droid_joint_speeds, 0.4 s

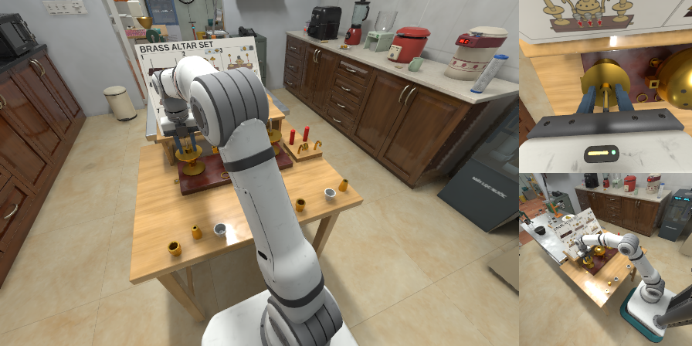R joints -12 29 78 0 73 14, 638 124 122, 0 0 -100, -3 -100 0, 36. Torso joints 273. Base. Head -23 43. Camera 0 118 550, 67 -29 -68, -39 -92 0

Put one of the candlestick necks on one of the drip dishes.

[0.00, -0.02, -0.05, 0.00, 0.07, 0.00, 0.67, 0.000, 0.000, 0.000, 0.000, 0.00, 0.00]
